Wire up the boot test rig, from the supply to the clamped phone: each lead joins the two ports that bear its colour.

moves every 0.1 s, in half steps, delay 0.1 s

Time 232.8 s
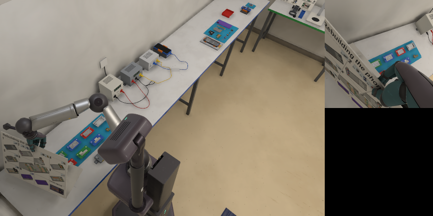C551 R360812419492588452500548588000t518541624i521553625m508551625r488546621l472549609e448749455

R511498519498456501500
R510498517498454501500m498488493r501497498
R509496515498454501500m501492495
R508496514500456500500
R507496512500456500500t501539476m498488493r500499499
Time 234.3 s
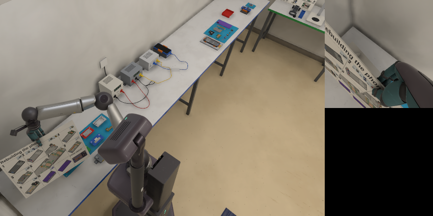C551 R364812427538587470423548542000t517541624i522554625m504551624r488547621l472549609e451758464

R504498502498486501500t500538476m500491495r500496498
hold
hold
Rm502493497
R504496500
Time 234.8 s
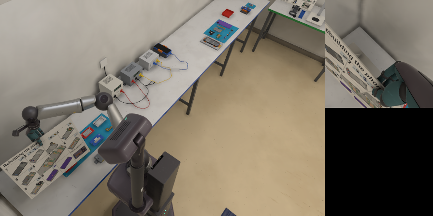C551 R365812427539587472420548537000t517541624i521554625m502550624r488546621l472549609e451759465

B500497500
B499492500
B499486500
R505496504500500500500t499538476i497476487m501492495r501496498 B499479500
B499473500
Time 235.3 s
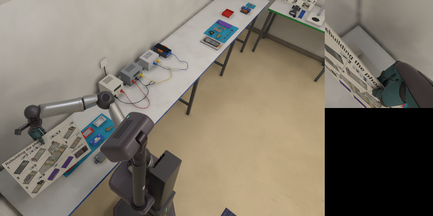C551 R369812433539587472421548537000t517541624i522554625m503550624r487547621l472549609e455759469

B498468500
B497464500
B497459500
B497454500
B497449500
